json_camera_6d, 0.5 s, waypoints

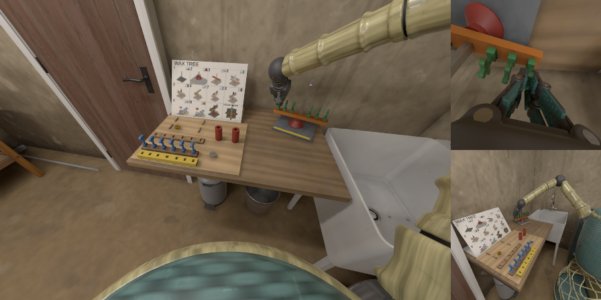R 291 -265 792, 35 20 91, -83 -38 40, 7. Base. Camera 477, 0 -72 -69
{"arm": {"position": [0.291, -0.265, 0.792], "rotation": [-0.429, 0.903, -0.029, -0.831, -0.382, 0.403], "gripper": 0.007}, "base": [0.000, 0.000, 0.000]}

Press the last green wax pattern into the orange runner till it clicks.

{"arm": {"position": [0.292, -0.260, 0.798], "rotation": [-0.429, 0.903, -0.030, -0.832, -0.382, 0.403], "gripper": 0.000}, "base": [0.000, 0.000, 0.000]}
